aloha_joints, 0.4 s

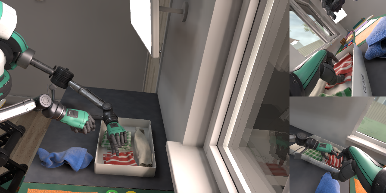R joints 94 81 -85 134 52 -46 71, 505 -182 167, 21 34 -92, 97 1 23, 32, tips 15 15 124, 15 79 126, 6 43 74, -9 41 66, -21 39 59. L joints 72 9 -72 54 127 -29 -79, 638 -148 38, 25 -53 -81, -21 79 -58, 31, tips 15 -15 125, 15 -79 125, 6 -44 74, -10 -40 66, -21 -39 59. Torso joints 186. Base. Camera 625 -1134 808, 9 89 -44, 99 -4 13
[1.261, 0.163, -1.262, 0.943, 2.225, -0.510, -1.377, 0.32, 0.015, -0.015, 0.125, 0.015, -0.079, 0.125, 0.006, -0.044, 0.074, -0.010, -0.040, 0.066, -0.021, -0.039, 0.059, 1.643, 1.421, -1.479, 2.334, 0.903, -0.810, 1.244, 0.33, 0.015, 0.015, 0.124, 0.015, 0.079, 0.126, 0.006, 0.043, 0.074, -0.009, 0.041, 0.066, -0.021, 0.039, 0.059, 0.186, 0.000, 0.000, 0.000]

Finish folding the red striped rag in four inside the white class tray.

[1.260, 0.130, -1.255, 0.907, 2.221, -0.512, -1.387, 0.35, 0.015, -0.012, 0.125, 0.015, -0.079, 0.125, 0.006, -0.044, 0.074, -0.010, -0.040, 0.066, -0.022, -0.039, 0.059, 1.643, 1.420, -1.479, 2.333, 0.904, -0.809, 1.243, 0.33, 0.015, 0.015, 0.124, 0.015, 0.080, 0.126, 0.006, 0.043, 0.074, -0.010, 0.041, 0.066, -0.021, 0.039, 0.059, 0.186, 0.000, 0.000, 0.000]
